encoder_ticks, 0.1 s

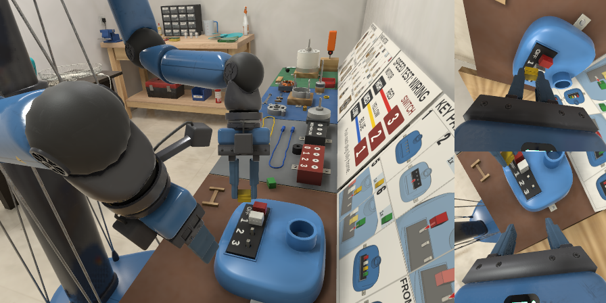R joints 15 3 100 25 -101 99, 472 -226 149, 14 39 -91, 94 -33 0, 61. L joints -24 14 80 18 -79 -52, 502 -50 107, 10 -38 -92, 97 25 0, 26. Torso joints 831. Base. Camera 626 -473 443, -30 82 -49, 95 32 -5
2220,2085,3188,2329,904,3177,61,1770,2202,2956,2252,1147,1453,26,831,0,0,2048

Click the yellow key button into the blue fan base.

2220,2085,3188,2329,904,3177,61,1758,2282,2833,2278,1150,1327,14,831,0,0,2048
